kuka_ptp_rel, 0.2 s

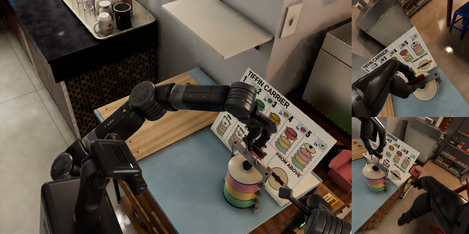R joints 118 46 -57 79 -84 92 -160, 585 -229 256, -11 27 -96, 92 39 0, 96, tips 15 -12 123, 21 106 124, 4 106 125, -13 107 122, -28 104 102. L joints 138 6 -84 56 89 -98 60, 611 6 271, -15 -8 -99, -98 -15 16, 11, tips 15 -30 124, 25 -57 125, 10 -57 125, -10 -43 56, -22 -42 51. Torso joints 116. Base. Camera 111 -484 1088, 30 62 -73, 90 -43 1

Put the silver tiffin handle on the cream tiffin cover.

L: PTP_REL {A1 -0.01, A2 0.26, A3 0.09, A4 0.81, A5 0.04, A6 -0.10, A7 0.55}
L: GRIP(0.0)
